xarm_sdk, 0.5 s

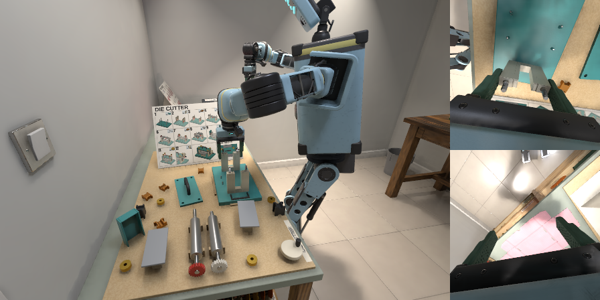R 382 -201 1144, 0 0 -100, 0 100 0, 110. L 321 325 946, 0 0 -100, 86 50 0, 82. Base. Camera 39 1080 1359, 34 -83 -43, -93 -36 -3
right.set_servo_cartesian([382.3, -201.5, 1144.2, -180.0, 0.0, 180.0])
right.set_gripper_position(850)
left.set_servo_cartesian([321.0, 325.4, 946.3, 179.7, 0.1, 120.3])
left.set_gripper_position(631)
base.move(0.0, 0.0, 0.0)

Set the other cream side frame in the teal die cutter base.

right.set_servo_cartesian([382.1, -201.6, 1144.1, -180.0, 0.0, 180.0])
left.set_servo_cartesian([321.2, 325.2, 944.5, 179.9, 0.1, 120.3])
left.set_gripper_position(531)
base.move(-0.1, 0.1, 0.0)
